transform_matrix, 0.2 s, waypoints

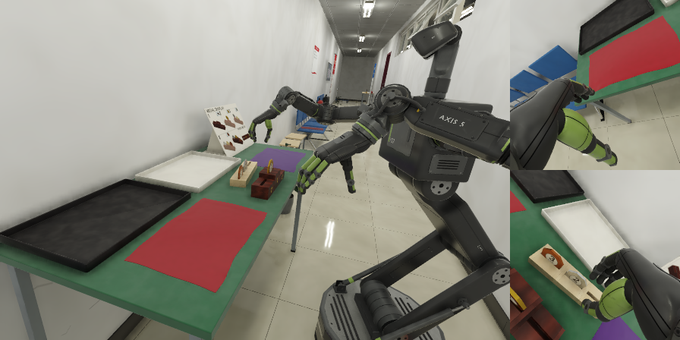R 571 -278 962, 0 0 -100, 100 0 0, 34, tips 15 22 124, 21 71 126, 4 72 125, -13 71 121, -28 74 109. L 426 336 998, 0 0 -100, -100 0 0, 96, tips 15 12 123, 21 -106 124, 4 -106 125, -13 -107 122, -28 -104 102. Base. Camera 602 916 1235, -1 -94 -33, -100 -1 6
right matrix: 0.003 1.000 0.000 0.571 1.000 -0.003 0.001 -0.278 0.001 0.000 -1.000 0.962; gripper: 0.034; thumb: 0.015 0.022 0.124; index: 0.021 0.071 0.126; middle: 0.004 0.072 0.125; ring: -0.013 0.071 0.121; little: -0.028 0.074 0.109
left matrix: 0.001 -1.000 -0.001 0.426 -1.000 -0.001 0.001 0.336 -0.001 0.001 -1.000 0.998; gripper: 0.096; thumb: 0.015 0.012 0.123; index: 0.021 -0.106 0.124; middle: 0.004 -0.106 0.125; ring: -0.013 -0.107 0.122; little: -0.028 -0.104 0.102
base: 0.000 0.000 0.000

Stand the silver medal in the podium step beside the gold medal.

right matrix: 0.008 1.000 -0.002 0.622 1.000 -0.008 0.006 -0.274 0.006 -0.003 -1.000 0.907; gripper: 0.035; middle: 0.004 0.072 0.126; little: -0.028 0.073 0.109
left matrix: 0.001 -1.000 0.000 0.426 -1.000 -0.001 0.001 0.336 -0.001 0.000 -1.000 0.999
